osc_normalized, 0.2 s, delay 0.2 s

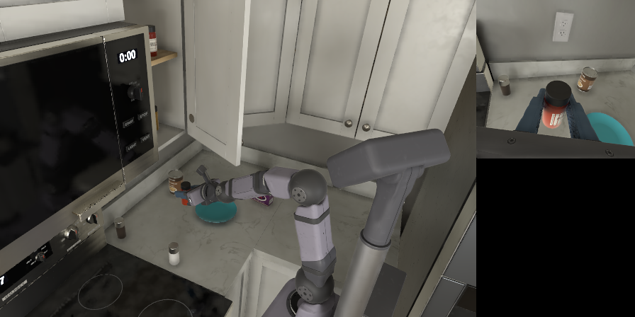R 629 -74 227, 86 -16 -49, -17 -99 2, 37. Camera -100 659 996, 48 -71 -51, -81 -58 5

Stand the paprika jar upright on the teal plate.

[0.016, -0.245, -0.160, 0.002, 0.007, -0.127, 0.59]
